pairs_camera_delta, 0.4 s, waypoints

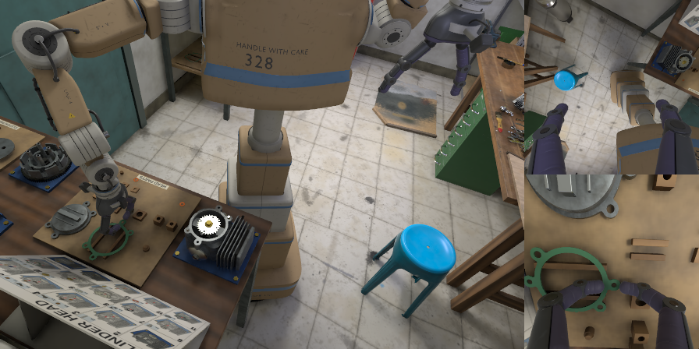R -391 138 879, -10 67 74, 36 -66 65, 20, tips 0 -18 131, 0 18 131. L 306 -167 604, -10 66 74, -99 0 -13, 126, tips 0 75 146, 0 -74 147. Base. Camera 790, 10 -66 -74

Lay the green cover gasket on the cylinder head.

R: grip=-4 thumb thumb_x=+0 thumb_y=+0 thumb_z=-2 index index_x=+0 index_y=-4 index_z=-2 | L: position x=+0 y=+0 z=+0 rotation rx=+0.1 ry=+0.0 rz=+0.0
